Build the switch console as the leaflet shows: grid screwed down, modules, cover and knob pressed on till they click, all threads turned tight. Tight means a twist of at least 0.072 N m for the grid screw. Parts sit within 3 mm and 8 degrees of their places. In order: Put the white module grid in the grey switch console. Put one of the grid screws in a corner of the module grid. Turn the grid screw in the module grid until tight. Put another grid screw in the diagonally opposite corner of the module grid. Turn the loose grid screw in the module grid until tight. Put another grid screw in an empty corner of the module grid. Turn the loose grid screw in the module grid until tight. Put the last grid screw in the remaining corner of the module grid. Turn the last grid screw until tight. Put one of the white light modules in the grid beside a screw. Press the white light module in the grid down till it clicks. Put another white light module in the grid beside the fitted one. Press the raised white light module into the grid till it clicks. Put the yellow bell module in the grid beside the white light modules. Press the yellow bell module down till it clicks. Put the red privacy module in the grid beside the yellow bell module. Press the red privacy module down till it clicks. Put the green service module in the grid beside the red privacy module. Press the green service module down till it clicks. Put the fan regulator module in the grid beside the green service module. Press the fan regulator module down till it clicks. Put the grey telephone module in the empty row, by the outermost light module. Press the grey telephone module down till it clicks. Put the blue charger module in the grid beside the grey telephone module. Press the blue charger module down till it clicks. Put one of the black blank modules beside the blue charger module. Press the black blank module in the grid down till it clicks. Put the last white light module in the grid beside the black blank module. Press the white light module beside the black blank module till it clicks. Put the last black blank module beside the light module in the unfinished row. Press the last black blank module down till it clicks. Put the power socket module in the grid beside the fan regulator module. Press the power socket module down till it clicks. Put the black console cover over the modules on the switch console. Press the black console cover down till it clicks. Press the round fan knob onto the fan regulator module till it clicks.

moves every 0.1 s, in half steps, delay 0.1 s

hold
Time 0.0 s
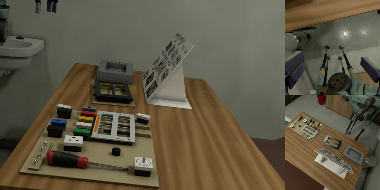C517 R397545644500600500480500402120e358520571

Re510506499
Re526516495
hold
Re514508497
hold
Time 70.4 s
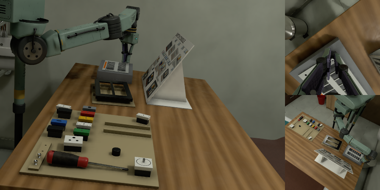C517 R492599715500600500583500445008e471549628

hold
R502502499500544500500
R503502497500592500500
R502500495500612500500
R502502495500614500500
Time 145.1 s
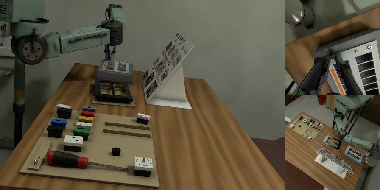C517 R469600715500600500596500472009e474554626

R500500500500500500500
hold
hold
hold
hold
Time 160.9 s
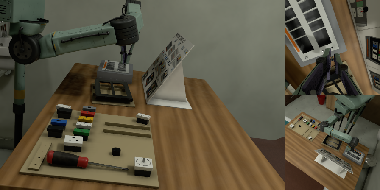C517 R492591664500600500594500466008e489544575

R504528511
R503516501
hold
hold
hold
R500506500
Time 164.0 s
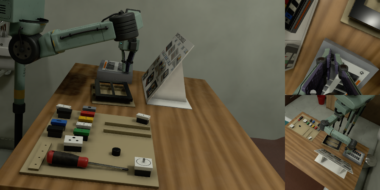C517 R492599662500600500405500470008e487540572

R494500502503608501500e502506499
R495500504502608499500e503508501
R495500504502610499500
R496500506502612499500e499498504
R498500507502610499500e503506503
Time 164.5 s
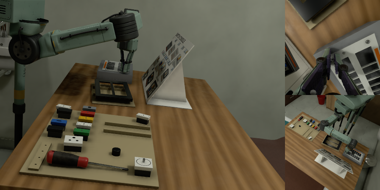C517 R491599663500600500422501563008e487540573

R498500507503610501500
R498500507502610499500e502506506
R500500506502602499500
R502500506500566500500
R501500504500526500500e501502502
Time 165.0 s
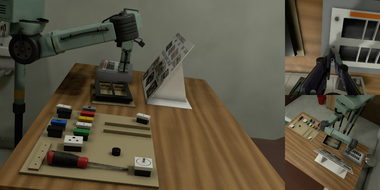C517 R490599664500600500498500600008e487540574

hold
hold
R503500501502500499510
R503500501502500499507
hold
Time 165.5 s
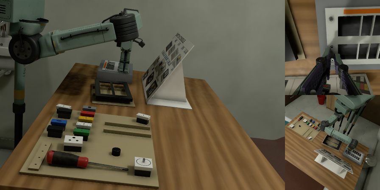C517 R490599664500600500501500600014e488541574

R500500500500498500500
R500500500500492500500
R501500497500454500500
R501500496500414500500
R502500493500392500500
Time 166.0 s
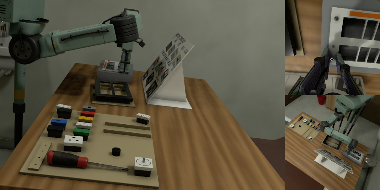C517 R491599664500600500470500595015e488543573

R502500495500388500500
R503502497499390498500
R503502497497388499500
R506500498498388501500
R506500498500386500500
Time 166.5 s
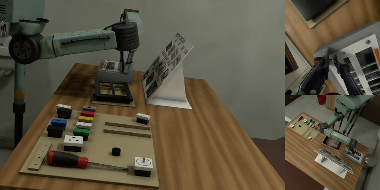C517 R492599663500600500403500524015e490549573

R506500500500390500500
R506500500500390500500
R505500502500388500500e504522507
R504500505500386500500e501506504
R504502505499388498500e498488505
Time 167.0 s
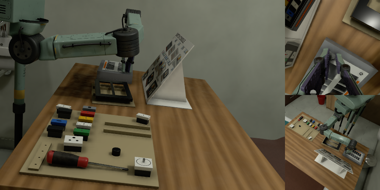C517 R493599663499600500428500430015e491554574

R504500505499390498500
R502500506500388500500
R500500506500388500500
R499500504500388500500e498492507
R499500504500390500500
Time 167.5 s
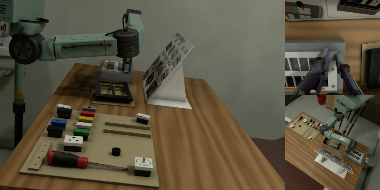C517 R493599664499600500520500402015e491554575

R499498504499388498500
R496500506499388498500
R495500504498388501500
R495500504498394501485
R497500503500434500500
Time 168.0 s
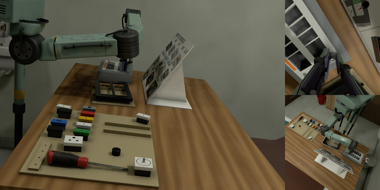C517 R493599666500600499593500464015e491556577

R498502501500474500500
hold
hold
hold
hold
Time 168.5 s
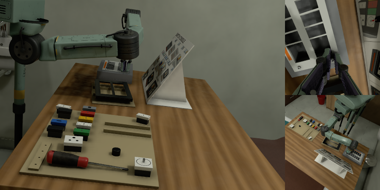C517 R492599666500600500597500475008e491556577

hold
hold
hold
R502500499500544500500
R503500497500588500500
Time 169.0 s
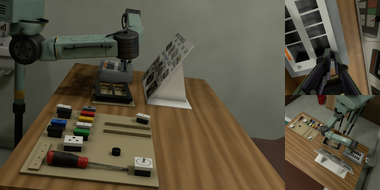C517 R493599666500600500590500456008e491556577

R505500496500608500500
R502500495500610500500
R502500495500610500500
R500500494500608500500
R500500494500610500500
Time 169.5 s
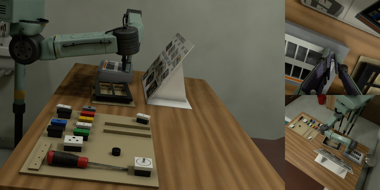C517 R494599664500600500521500402008e491551575

R498500494500608500500
R496500495500608500500
R494500496500612500500
R495502498500612500500
R493502498500610500500
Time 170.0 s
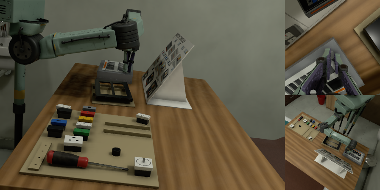C517 R493599663500600500429500429008e489545573

R494502500502610499500
R494502500502612499500
R492502503502610499500e494480500
R493502504500610500500e501500502
R494500506503608501500e501500502
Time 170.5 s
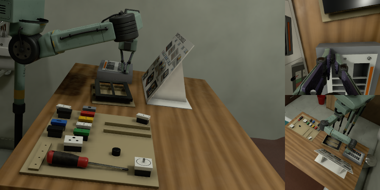C517 R491599662500600500402500521008e487540572

R496500506503610501500e501502502
R496502508502610499500e502506506
R498502507502610499500
R499502509502610499500e500500506
R501502508500602500500e503508508
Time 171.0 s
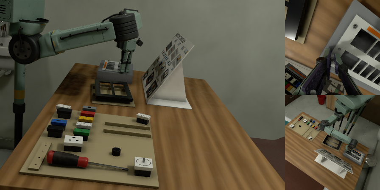C517 R490599663500600500465500594008e487540573

R502500506500566500500e504510505
hold
hold
R503500501502500499500
hold
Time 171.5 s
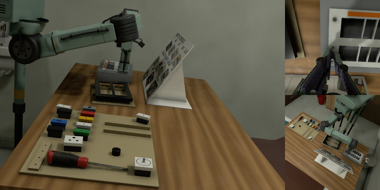C517 R490599664500600500494500600008e488541574

R503500501502500499510
R503500501500498500507
hold
hold
hold
hold
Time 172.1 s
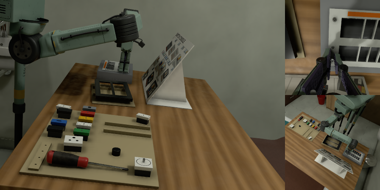C517 R490599664500600500493500600011e488541574

hold
hold
R500500500500494500500
R501500497500456500500
R501500496500416500500
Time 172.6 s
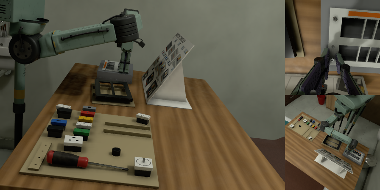C517 R490599664500600500481500598015e488542574

R502500495500396500500
R502500495500390500500
R505500496500388500500
R505500496500388500500
R506502498500390500500
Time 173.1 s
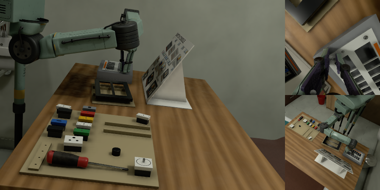C517 R491599663500600500408500538015e490548573

R506500498500392500500
R506500500500392500500
R507500502499390498500
R506500504499390498500
R504500505500390500500
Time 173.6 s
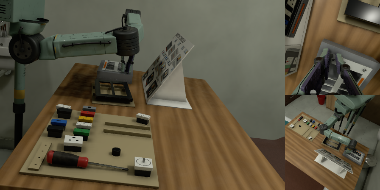C517 R493599663500600500417500444015e491553574

R504502505500388500500e499498504
R502500506500390500500
R501498504500390500500
R500500506500390500500
R500502506499390498500e498492507
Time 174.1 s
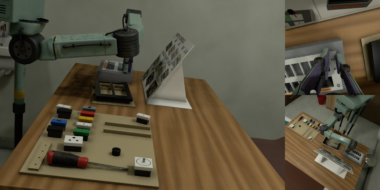C517 R494599664499600500503500400015e491555575

R498500507499392498500e496478506
R498498505500390500500
R497500503500390500500
R497502503500390500500
R494500502497398499485
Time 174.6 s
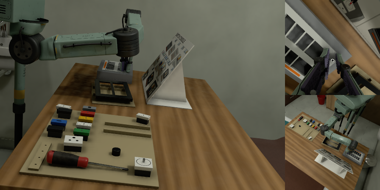C517 R493599665500600500585500448015e491555576

R496500501500434500500
R498500501500472500500
hold
hold
hold
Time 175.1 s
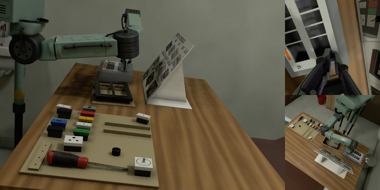C517 R492599666500600500597500475008e491556577

hold
hold
R502500499500546500500
R504500499500590500500
R505500496500608500500
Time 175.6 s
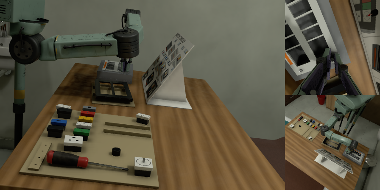C517 R493599665500600500584500446007e491554577

R505500496500608500500
R502500495500610500500
R502500495500610500500
R501500496500610500500
R498500494500610500500
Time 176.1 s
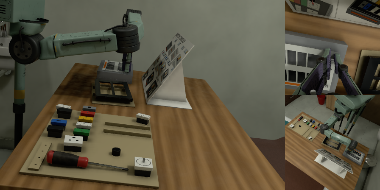C517 R494599664500600500500500400007e490549575

R498500494502608499500
R497500497502610499500
R497502497500610500500
R495502498500610500500
R495502498500610500500
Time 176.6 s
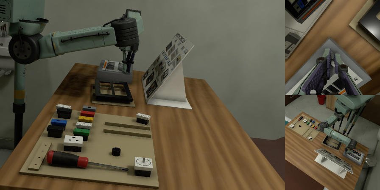C517 R493599662500600500412500453007e488543572

R494502500500610500500
R494502502500612500500e497494499
R494502502502612499500e502506499
R495502504502612499500
R496502506502610499500e501500502
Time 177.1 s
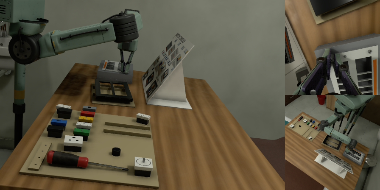C517 R491599662500600500409500541008e487540572

R496502506500608500500e504510505
R496502508500612500500
R498502507502610499500e502506506
R500502506502604499500
R500502506500566500500e501504504
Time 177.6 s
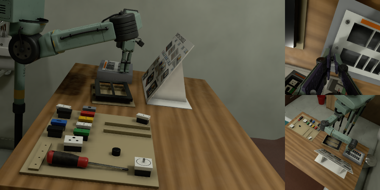C517 R490599664500600500482500598007e487540573

R501502504500526500500
hold
hold
R503502501500498500510
R503502501500498500507
